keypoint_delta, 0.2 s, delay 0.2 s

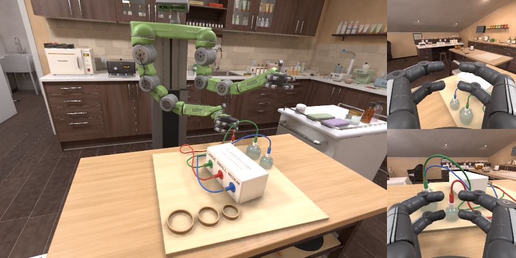R 195 380 863, 14 -3 -99, -99 -2 -14, 20, tips 18 -18 130, 18 18 131, -18 18 131, -18 -18 131. L 390 150 852, -23 -2 -97, -97 2 23, 20, tips 19 18 131, 18 -18 130, -18 -18 131, -18 18 131. Base. Camera 479, 2 41 91, 100 -5 0

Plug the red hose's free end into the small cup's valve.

R477433517503499501495499500t500500500i500500500m500500500r500500500 L500500500t500500500i500500500m500500500r500501500 B500500500
